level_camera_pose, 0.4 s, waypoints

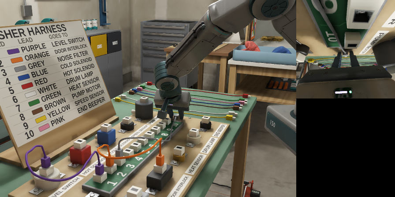R 100 389 1036, 21 77 61, -95 1 31, 26. Base. Camera 417, 0 30 95, 100 0 0
R525597509521577561405501531026 B500500500

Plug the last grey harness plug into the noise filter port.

R525597509521577561405501531000
